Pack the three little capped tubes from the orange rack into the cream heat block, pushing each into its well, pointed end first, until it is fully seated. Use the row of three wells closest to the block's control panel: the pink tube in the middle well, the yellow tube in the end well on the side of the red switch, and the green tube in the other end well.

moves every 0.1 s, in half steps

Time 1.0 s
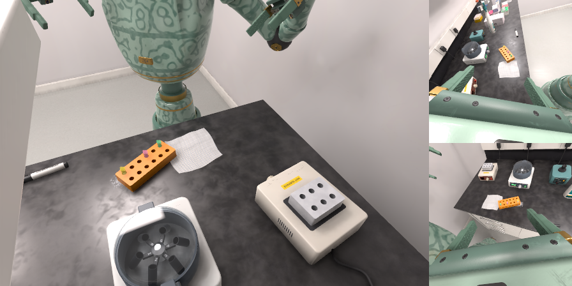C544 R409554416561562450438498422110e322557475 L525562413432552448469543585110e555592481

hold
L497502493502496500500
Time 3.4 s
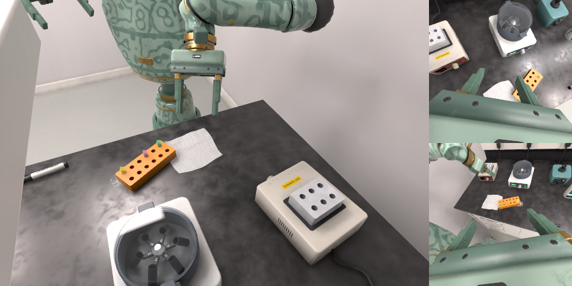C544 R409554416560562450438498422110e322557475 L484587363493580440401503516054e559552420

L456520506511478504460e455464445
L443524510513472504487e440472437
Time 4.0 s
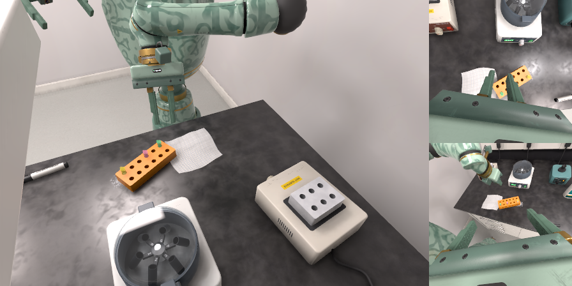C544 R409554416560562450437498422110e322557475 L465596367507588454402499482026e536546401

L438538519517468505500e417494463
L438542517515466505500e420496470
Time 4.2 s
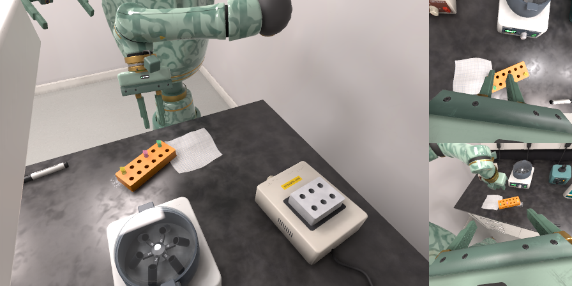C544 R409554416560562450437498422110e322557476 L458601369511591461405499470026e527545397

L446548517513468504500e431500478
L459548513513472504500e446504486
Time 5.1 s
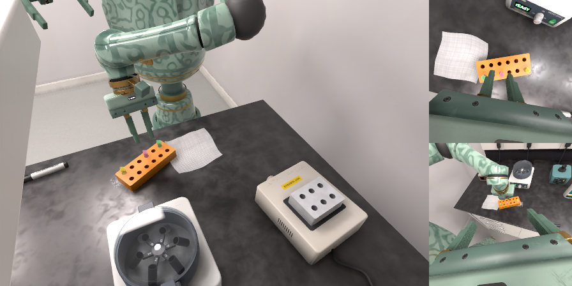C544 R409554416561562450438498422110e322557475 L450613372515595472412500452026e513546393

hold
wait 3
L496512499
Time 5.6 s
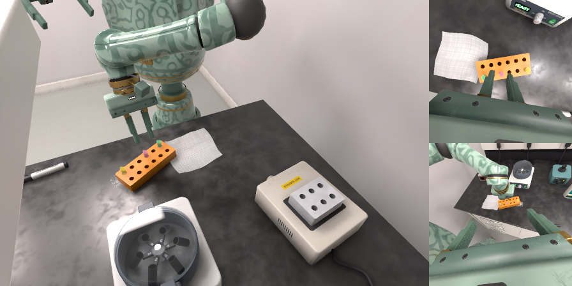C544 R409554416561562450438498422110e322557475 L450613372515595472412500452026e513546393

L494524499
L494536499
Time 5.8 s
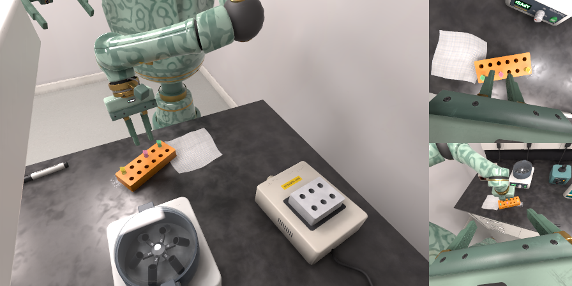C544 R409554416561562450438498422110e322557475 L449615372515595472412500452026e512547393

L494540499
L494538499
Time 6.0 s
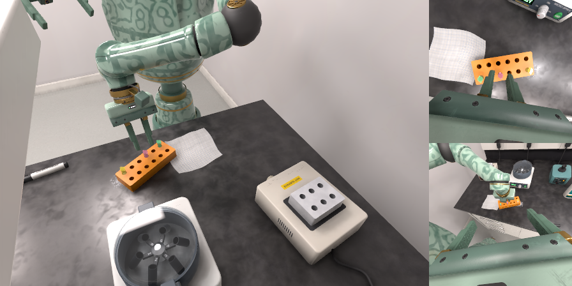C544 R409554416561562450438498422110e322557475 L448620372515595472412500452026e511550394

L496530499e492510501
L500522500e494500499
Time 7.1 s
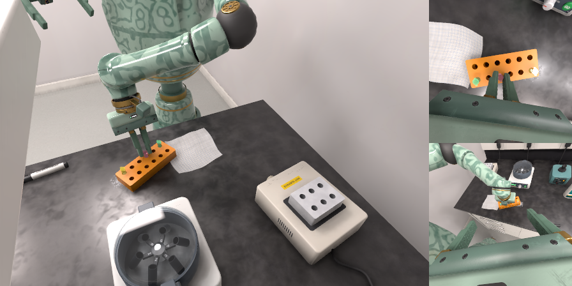C544 R409554416561562450438498422110e322557476 L448625371515595472412500452012e509551394

hold
hold
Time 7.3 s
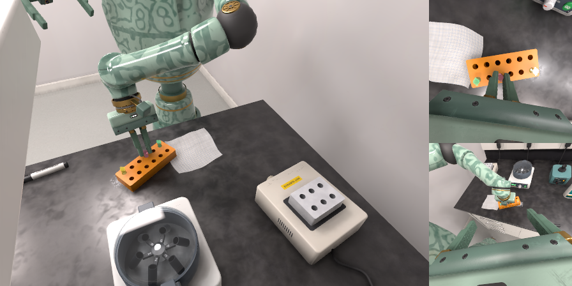C544 R409554416561562450438498422110e322557476 L448625372515595472412500452012e509551394

L500500500
hold
L500496500
L500482500
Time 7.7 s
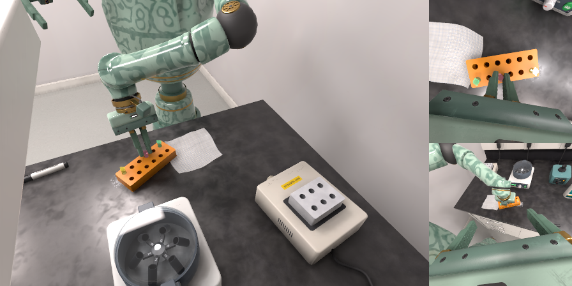C544 R409554416561562450438498422110e322557476 L448625371515595472412500452012e509551394

L500466500
L504440501
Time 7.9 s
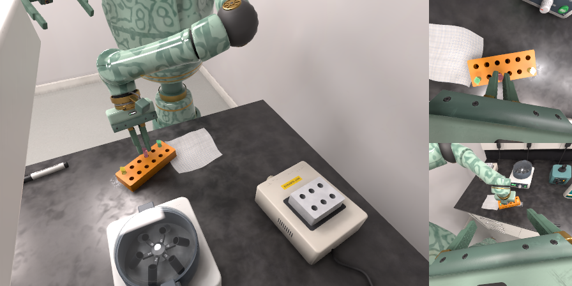C544 R409554416561562450438498422110e322557476 L448622371515595472412500452012e510549393

L511420498
L528414489
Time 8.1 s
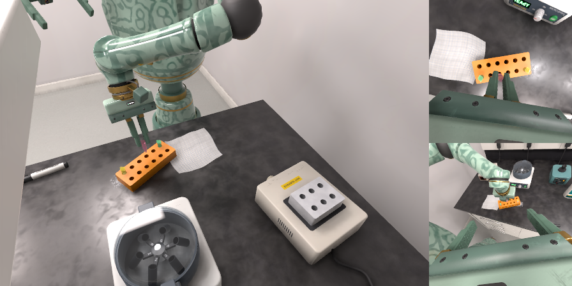C544 R409554416561562450438498422110e322557476 L449613371515595472412500452012e512544393

L550418480
L572436472502500502500
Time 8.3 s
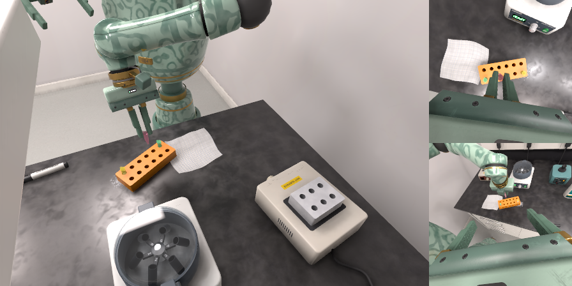C544 R409554416561562450438498422110e322557476 L454605369515595472412500452012e517539394

L585454466
L594472464500500500500
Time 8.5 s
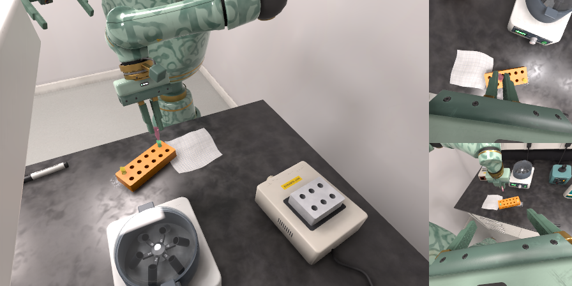C544 R409554416561562450438498422110e322557476 L463599365514595472412499452012e526536396

L594486462
L596492460
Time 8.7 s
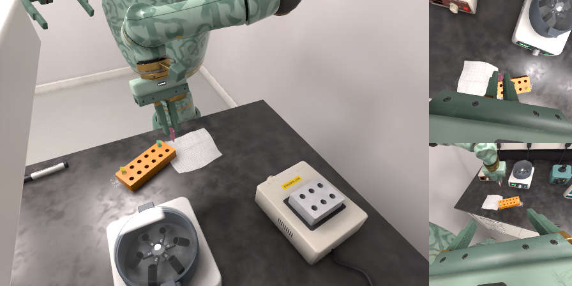C544 R409554416561562450438498422110e322557476 L473598361514595472412500453012e534535400

L598496462
L598496462
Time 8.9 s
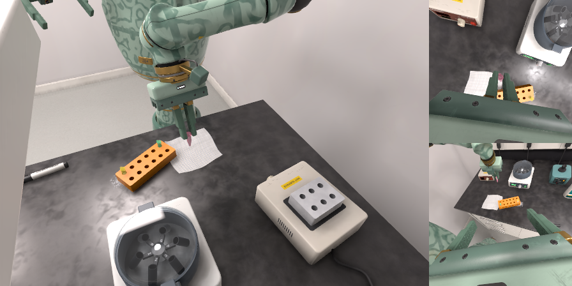C544 R409554416561562450438498422110e322557476 L484597356515595472412500453012e541535403

L598496462
L596496460
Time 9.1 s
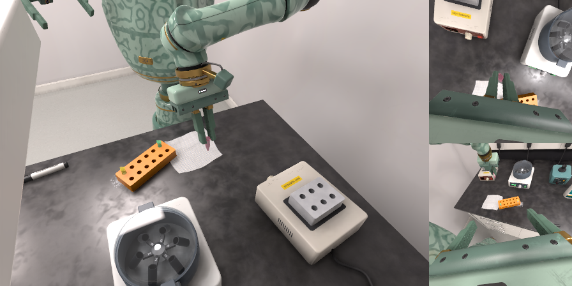C544 R409554416561562450438498422110e322557476 L494597352515595472412500453012e547535407

L596496460
L596494462
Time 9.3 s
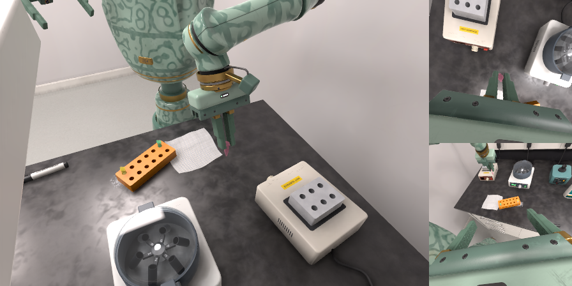C544 R409554416561562450438498422110e322557476 L504597347515595473412500453012e551536410

L598494462498500500500
L598496462
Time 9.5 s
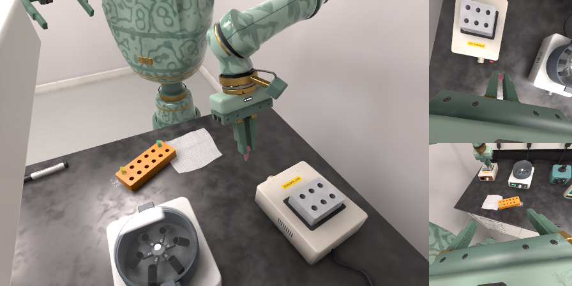C544 R409554416561562450438498422110e322557476 L515596343515595472412500453012e554536413

L598496462e519496520
L596496462e509494508
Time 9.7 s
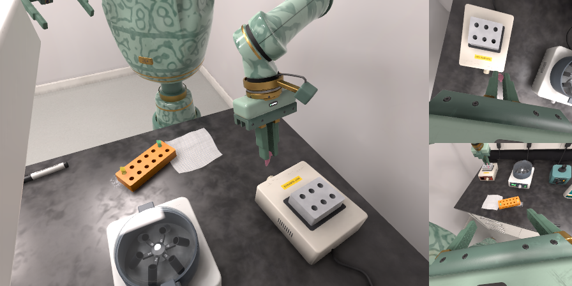C544 R409554416561562450438498422110e322557476 L525596338515595472412500453012e556536415

L594496462
L585508466
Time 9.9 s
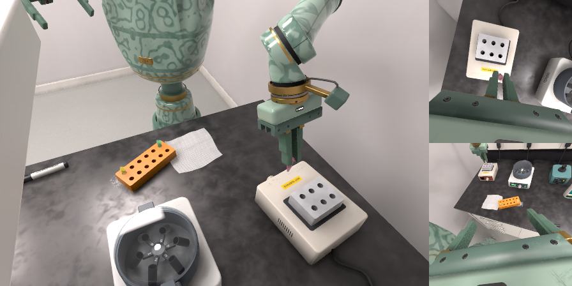C544 R409554416561562450438498422110e322557475 L535596334515595473412500453012e557536416

L570518472
L544524483
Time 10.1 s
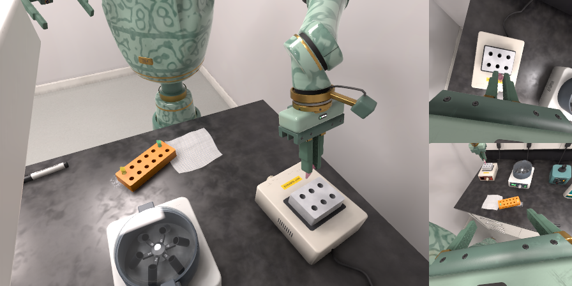C544 R409554416561562450438498422110e322557475 L544598330515595473412500453012e556537415

L518524491
L505516497498502500500
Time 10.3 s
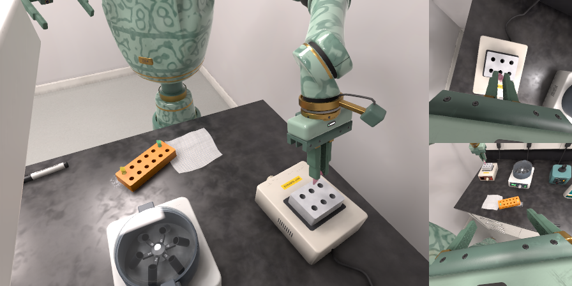C544 R409554416560562450438498422110e322557475 L546601329515595472412500453012e556538415

hold
hold
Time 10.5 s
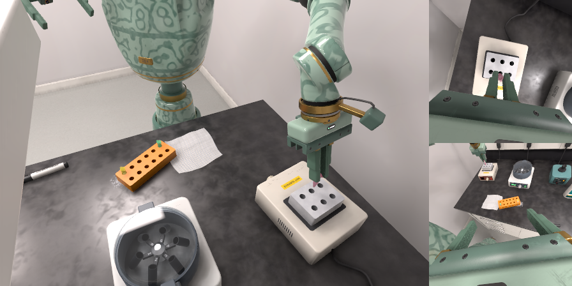C544 R409554416561562450438498422110e322557475 L546601329515595472411500453012e556538415

hold
hold
hold
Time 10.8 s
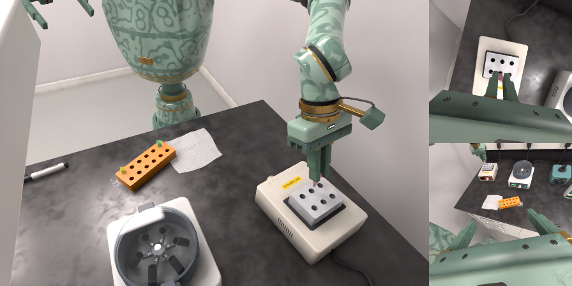C544 R409554416561562450438498422110e322557475 L546601329515595472412500453012e556538415

L498498502
hold
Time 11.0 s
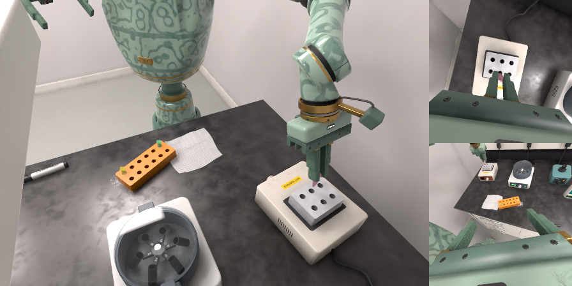C544 R409554416561562450438498422110e322557475 L546601329515595472411500453012e556538415

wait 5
L500500500
L498504498
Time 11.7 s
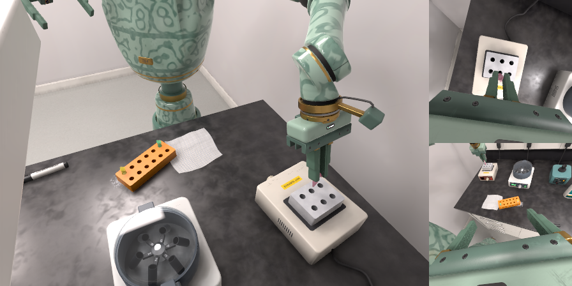C544 R409554416561562450438498422110e322557475 L546601329515595472412500453012e556538415

L498508498
L498510498
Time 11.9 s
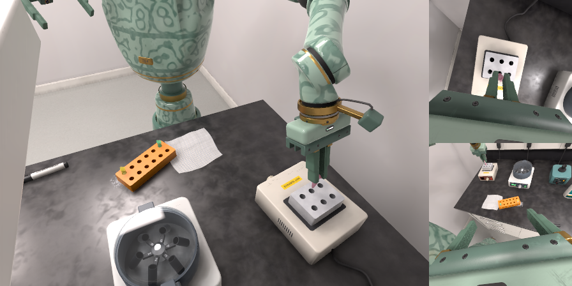C544 R409554416561562450438498422110e322557475 L546602329515595472412500453012e555538415

L498510498
L500510500
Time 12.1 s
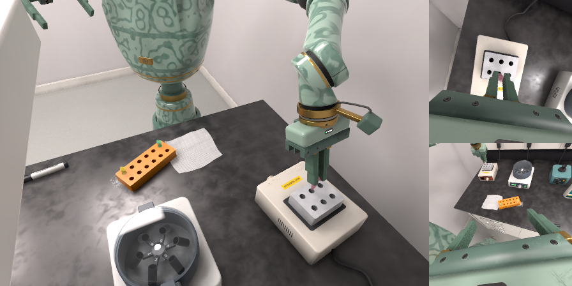C544 R409554416561562450438498422110e322557475 L545604328515595472412500453012e555539414

L500510502
L500510502
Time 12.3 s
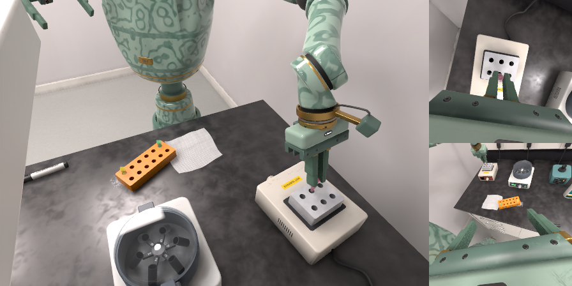C544 R409554416561562450438498422110e322557475 L545605329515595472412500453012e555539414

L500510500
L500510500
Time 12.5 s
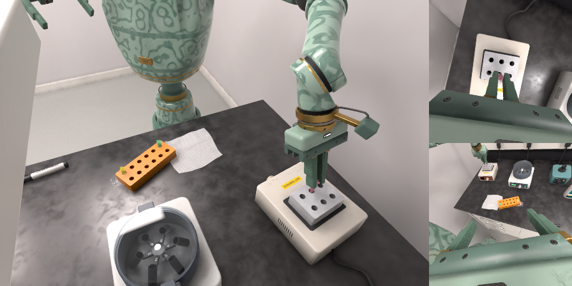C544 R409554416561562450438498422110e322557475 L545606328515595472411500453012e555540414

L500510500
L502510502
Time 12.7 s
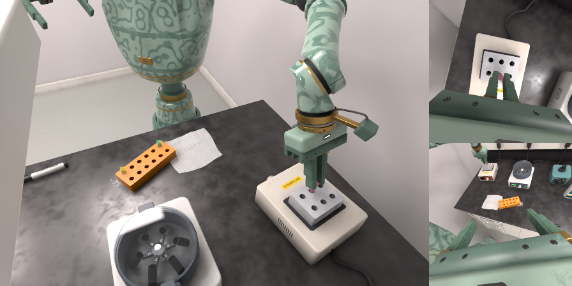C544 R409554416561562450438498422110e322557475 L545607328515595472412500453012e555540414

L502512502
L502514502
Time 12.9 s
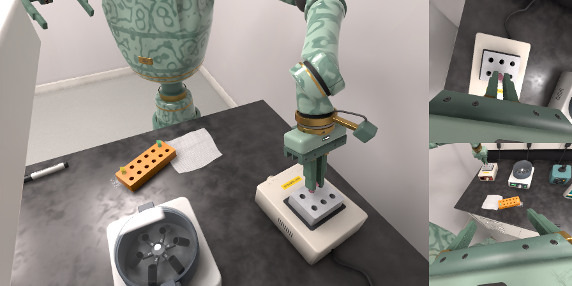C544 R409554416561562450438498422110e322557475 L545608328514595471411499453012e555540414

L500514502
L500514502
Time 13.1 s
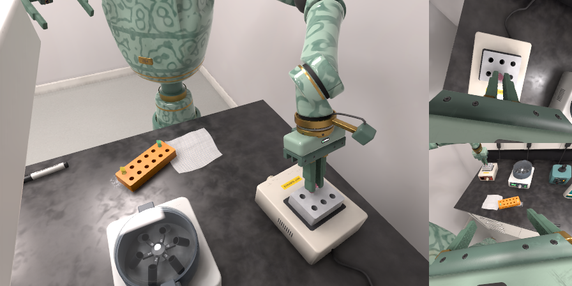C544 R409554416561562450438498422110e322557475 L545609328514595471412499453012e554541414

L502514500
L502512500
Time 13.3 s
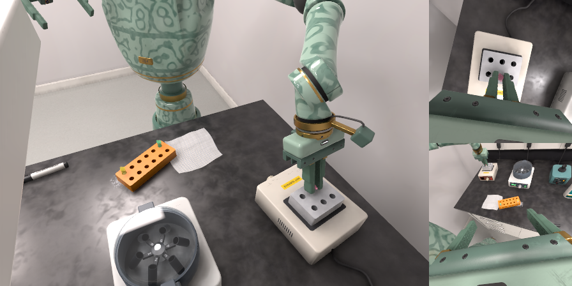C544 R409554416561562450438498422110e322557475 L545611328514595472412500453012e554541413

L502512502
L502512502
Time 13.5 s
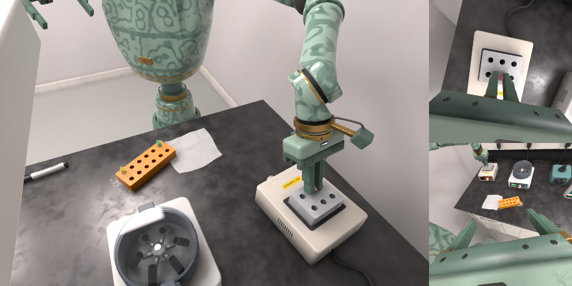C544 R409554416561562450438498422110e322557475 L545611328514595471411499453012e554541413

L502514502
L500502498500500500500
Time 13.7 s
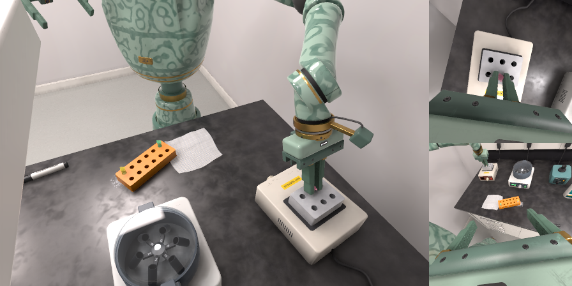C544 R409554417561562450438498422110e322557475 L545611329515595471411499453012e554541413

L502502500502500500500
hold
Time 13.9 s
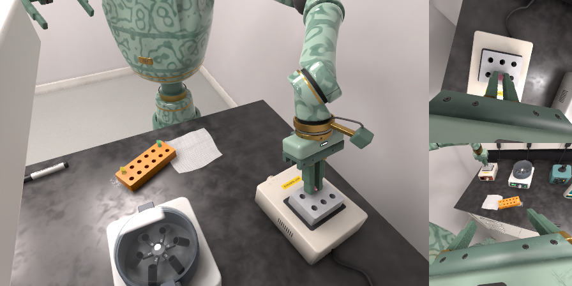C544 R409554416561562450438498422110e322557475 L545611328514595471411499454012e554541413

hold
hold
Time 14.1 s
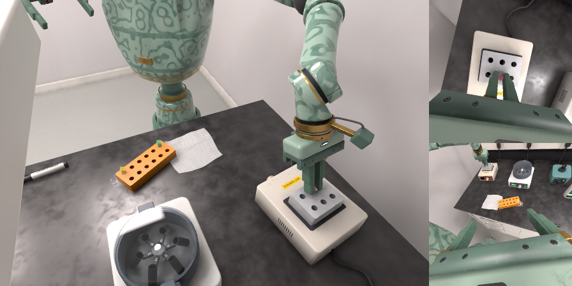C544 R409554416561562450438498422110e322557475 L545611328514595471411499454012e554541413

hold
L500502502500500498510
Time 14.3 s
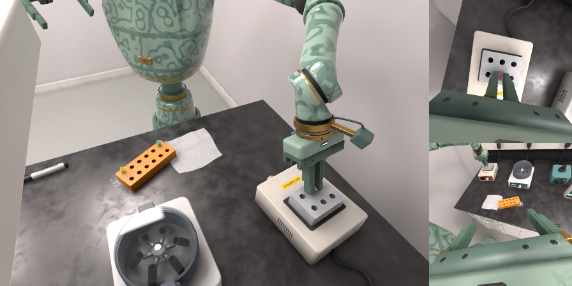C544 R409554416561562450438498422110e322557475 L545611328514595471411499454012e554541413

L500502502502498498509
hold
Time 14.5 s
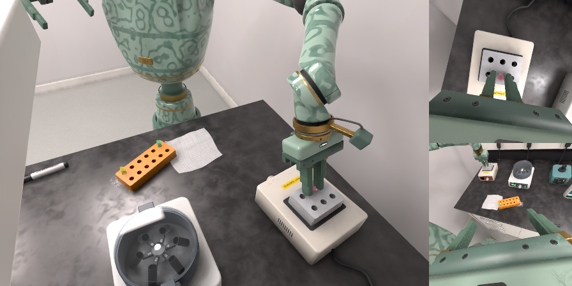C544 R409554416561562450438498422110e322557475 L545611328515595472412500453021e554541413

L502498500500500500500
L502496502
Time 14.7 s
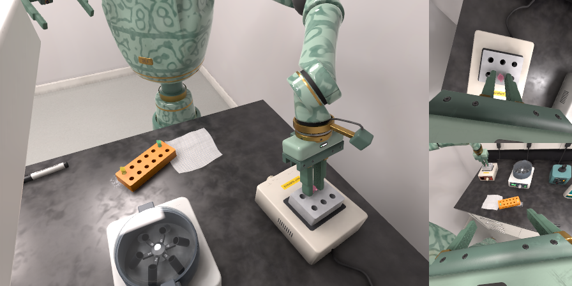C544 R409554416561562450438498422110e322557475 L545611328515595472412500453021e554541413

L500482502
L493466503
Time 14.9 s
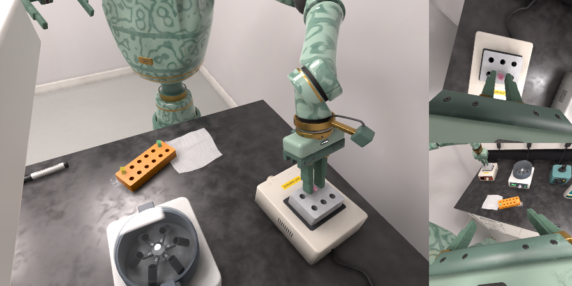C544 R409554416561562450438498422110e322557475 L545609329515595472412500453021e554541413

L466458508
L436458515
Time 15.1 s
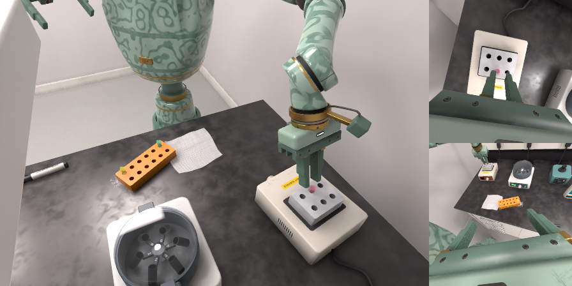C544 R409554416561562450438498422110e322557475 L541604330515595472412500453021e555539414

L411472521
L398490525500500500505
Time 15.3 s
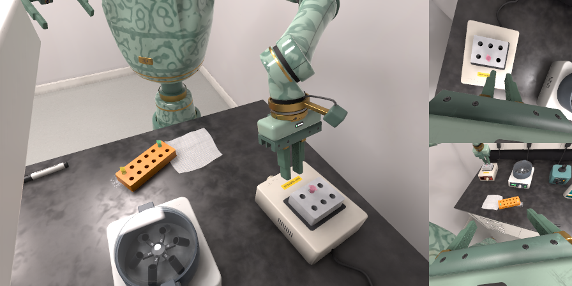C544 R409554416561562450438498422110e322557475 L531602332516595471412500453021e555538414

L392504526
L392508526
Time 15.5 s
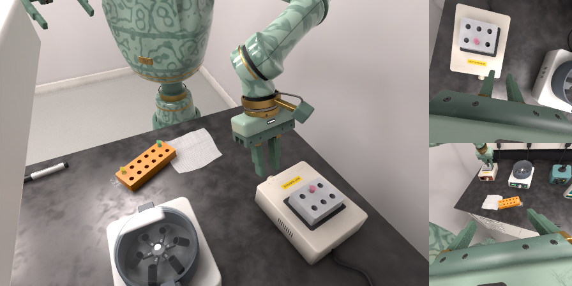C544 R409554416561562450438498422110e322557475 L519603335516594471412500453026e552538412

L392508528
L394508528e461496469
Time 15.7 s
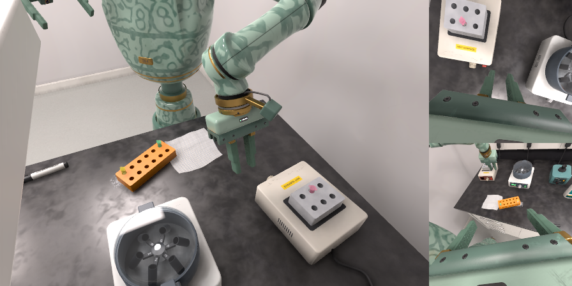C544 R409554416561562450438498422110e322557475 L508603338516594471412500453026e549539409

L394508526500502500500
L392508526
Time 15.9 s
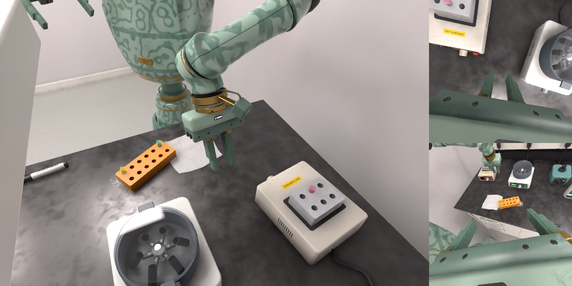C544 R409554416560562450438498422110e322557475 L496604341516594470411500454026e544538405

L392508526
L394508526
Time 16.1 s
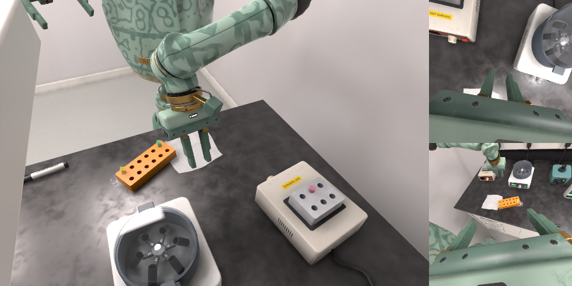C544 R409554416560562450438498422110e322557475 L484605344516594470411500454026e538538401

L394508526500500498500
L392508528
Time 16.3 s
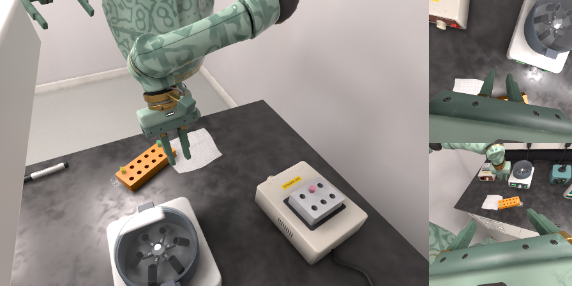C544 R409554416560562450438498422110e322557475 L473606347516594471411501454026e530539398

L394508526
L394508526
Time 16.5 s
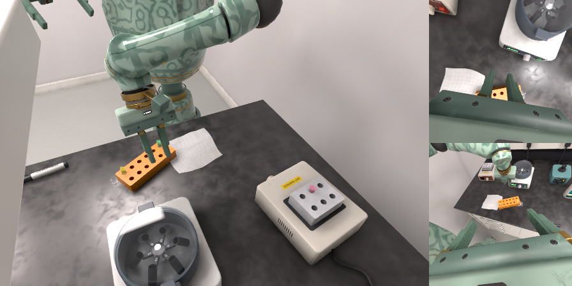C544 R409554416560562450438498422110e322557475 L461607350517594471411501454026e521540395

L394512526
L396518526
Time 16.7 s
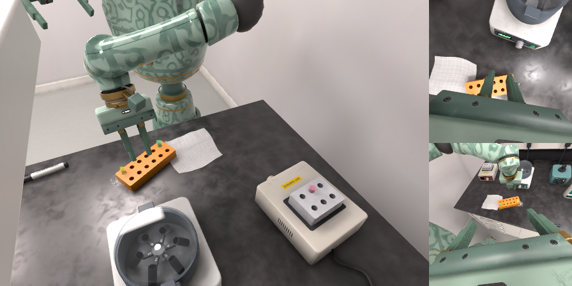C544 R409554416560562450438498422110e322557475 L450609353516594471411501454026e511541393

L411530523
L426540519498502500500
